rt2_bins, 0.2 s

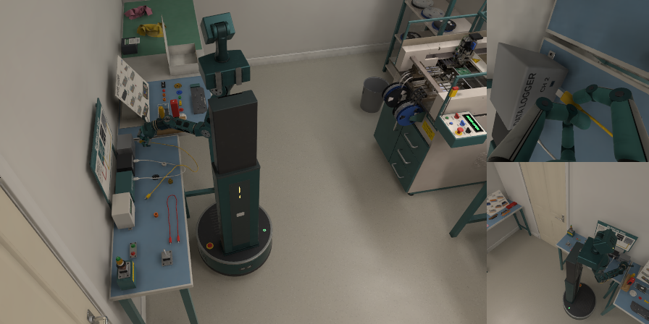R 355 453 908, 13 57 -81, -19 -79 -58, 23, tips 0 24 112, 15 9 135, -16 9 136. Base. Camera -1414 346 2606, 63 -19 -75, -30 -95 -1

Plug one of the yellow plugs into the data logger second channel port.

0 129 136 125 127 128 128 221 128 128 128 128 128 128 128 128 128 128 128 128
